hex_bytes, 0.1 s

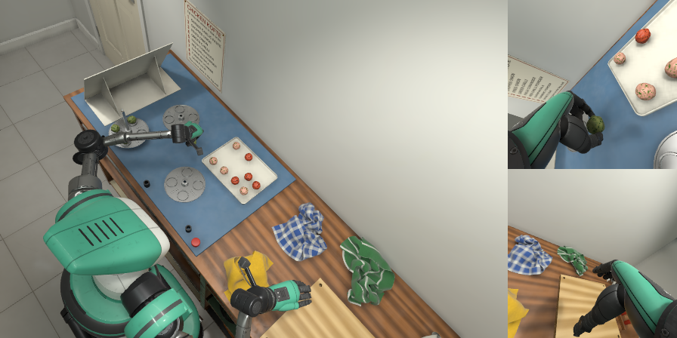R 237 1049 203, 23 97 6, 93 -24 28, 96, tips 15 -12 123, 21 106 124, 4 106 125, -13 107 122, -28 104 102. L -106 1260 879, -19 97 16, -61 1 -79, 18, tips 15 -23 124, 15 -69 125, 6 -45 63, -10 -42 56, -22 -42 51. Base. Camera 1354, 11 85 51, 99 -13 0

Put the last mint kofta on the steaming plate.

8008008008008008000008008008008008008008008008008008008008008008006CB8A085A7ED7FE7B7F7F800800800800800800800800800800800800800800800800800800
